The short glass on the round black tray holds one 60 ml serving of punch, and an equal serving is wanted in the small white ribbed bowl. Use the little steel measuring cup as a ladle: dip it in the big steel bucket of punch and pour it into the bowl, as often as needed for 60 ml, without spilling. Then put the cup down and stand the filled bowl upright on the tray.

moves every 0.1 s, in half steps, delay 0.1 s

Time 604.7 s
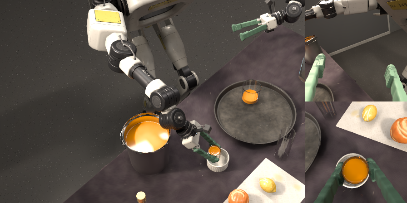C551 R534876482563577487482499402042e446813560 L567848622404519478488543589124e647850717

R497502493482486524500
R497498493480484528500
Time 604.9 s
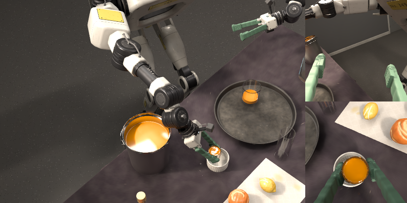C551 R534877482558580486486492401042e450812561 L567848622404519478488543589124e647850717

R497498493478484526500
R497500493477484525500
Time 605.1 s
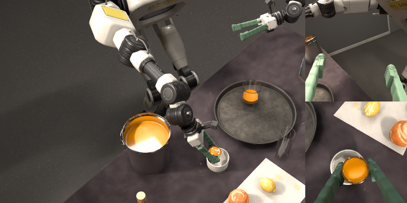C551 R534877481550585483494484402042e457811564 L567848622404519478488543589124e647850717

R497500493477484525500
R499502494477484525500
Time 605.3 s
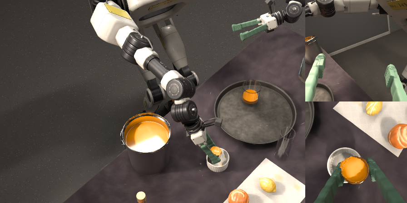C551 R533877480544587478501475403042e460809565 L567848622404519478488543589124e647850717

R501502496475484524500
R499502494475484524500
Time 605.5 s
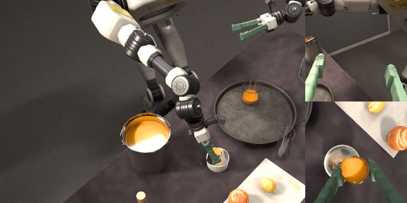C551 R533877480537589473510468406042e463808567 L567848622404519478488543589124e647850717

R497502493474484523500e507484507
R499502494473484520500e498490503
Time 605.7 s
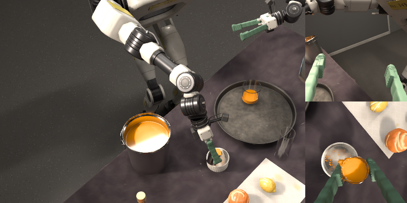C551 R533877479531589467519460410042e465806568 L567848622404519478488543589124e647850717

R499502494473484520500
R497504493473484520500e491496499
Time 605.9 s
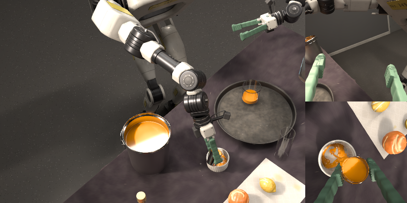C551 R533877478527587460527453416042e464805569 L567847622404519478488543589124e647850717

R500504493472482519500
R502502494472484519500e480492493
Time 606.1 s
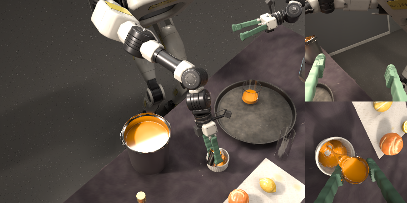C551 R533878478523585452536447423042e464804568 L567848622404519478488543589124e647850717

R502496494471484516500
R502496494471484516500
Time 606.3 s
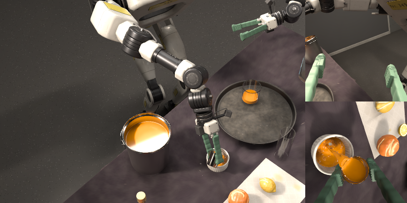C551 R533878477521581445544442432041e462803568 L567848622404519478488543589124e647850717

R504496495469482515500e477496491
R505498496471482513500
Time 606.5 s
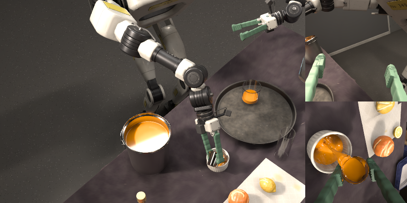C551 R534877476520575437552438442041e460801567 L567847622404519478488543589124e647850717

R504498495469484512500
R506496499469484512500
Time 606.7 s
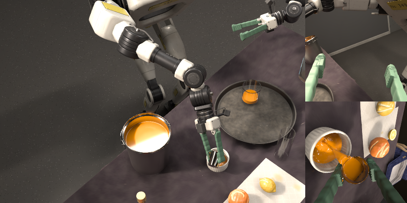C551 R534877476521569431558434452041e457802566 L567848622404519478488543589124e647850717

R506498502467484511500
R506496502469482509500e478508486
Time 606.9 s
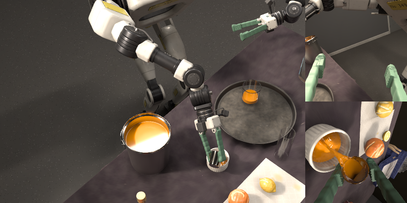C551 R535877476522561424564432464041e456800566 L567848622404519478488543589124e647850717

R506496502467482508500
R506494502468484507500
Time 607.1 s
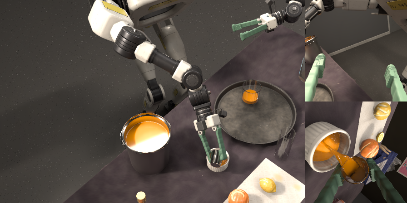C551 R535876476525553419568431476041e454801565 L567847622404519478488543589124e647850717

R506494505468484507500e486504495
R505494506475488504500e490502497
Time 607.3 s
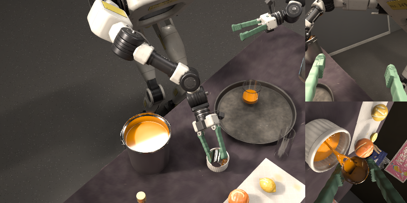C551 R536876476529543415571430489041e453801564 L567848622404519478488543589124e647850717

R502500504483492503500e496502499
hold
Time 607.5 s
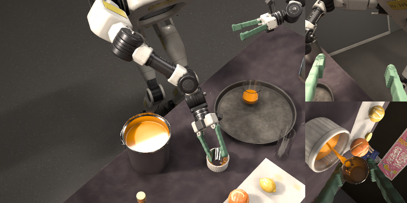C551 R536875477532536412572431497041e452802564 L567848622404519478488543589124e647850717

R500500500
hold
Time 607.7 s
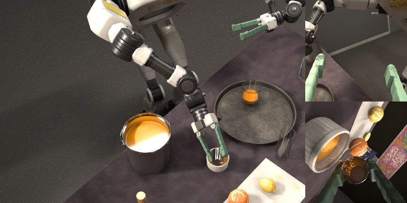C551 R536875477533535412573431500041e452802564 L567848622404519478488543589124e647850717

hold
hold
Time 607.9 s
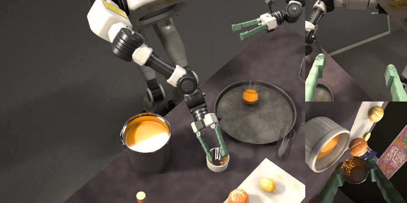C551 R536875477532535412573431499041e452802564 L567848622404519478488543589124e647850717

hold
hold
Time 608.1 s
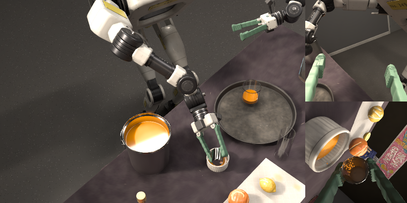C551 R536875477532535412573431499041e452802564 L567848622404519478488543589124e647850717

hold
hold
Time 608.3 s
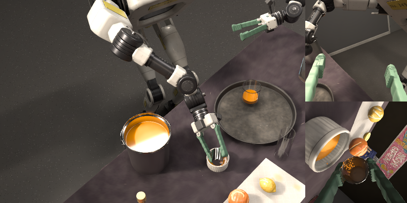C551 R536875477532535412573431499041e452802564 L567848622404519478488543589124e647850717

hold
hold
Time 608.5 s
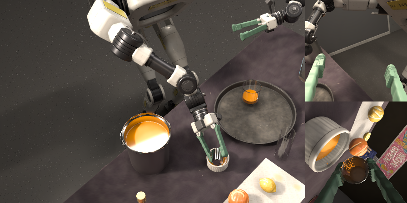C551 R536875477532535412573431499041e452802564 L567848622404519478488543589124e647850717

hold
hold
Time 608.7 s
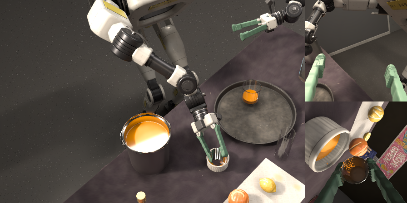C551 R536875477532535412573431499041e452802564 L567848622404519478488543589124e647850717

hold
hold
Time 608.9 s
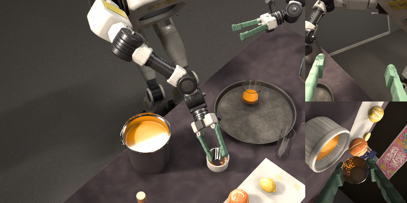C551 R536875477532535412573431499041e452802564 L567848622404519478488543589124e647850717

hold
hold
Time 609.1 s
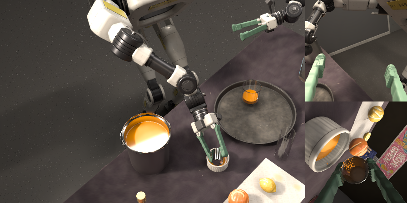C551 R536875477532535412573431499041e452802564 L567848622404519478488543589124e647850717

hold
hold
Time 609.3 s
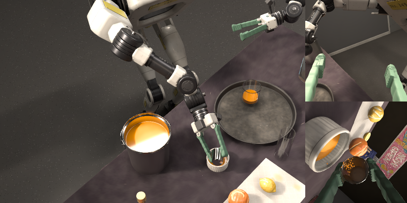C551 R536875477532535412573431499041e452802564 L567848622404519478488543589124e647850717

hold
hold
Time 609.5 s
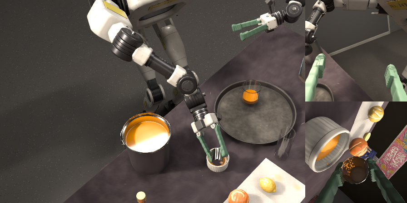C551 R536875477532535412573431499041e452802564 L567848622404519478488543589124e647850717

hold
hold
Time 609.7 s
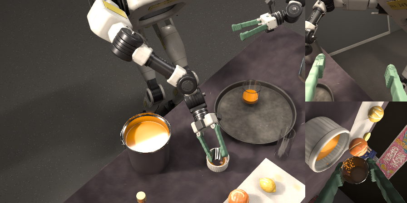C551 R536875477532535412573431499041e452802564 L567848622404519478488543589124e647850717

hold
hold
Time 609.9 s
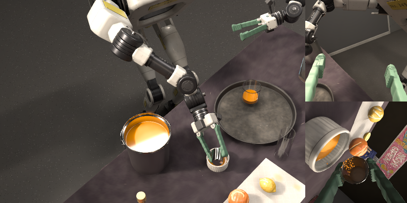C551 R536875477532535412573431499041e452802564 L567848622404519478488543589124e647850717

hold
hold
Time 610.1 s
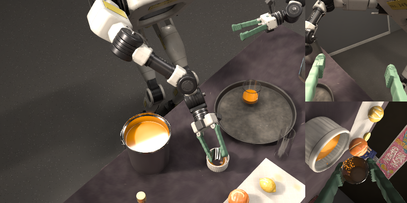C551 R536875477532535412573431499041e452802564 L567848622404519478488543589124e647850717

hold
hold
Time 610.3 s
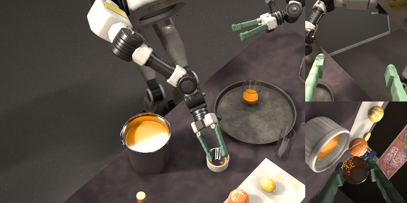C551 R536875477532535412573431499041e452802564 L567848622404519478488543589124e647850717

R500498500504502498500
R500494500509506494500
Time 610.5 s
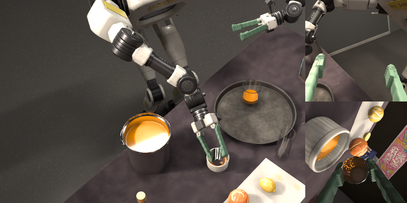C551 R536875477532535412573431499041e452802564 L567848622404519478488543589124e647850717

R499488502517512490500
R498486503523516485500
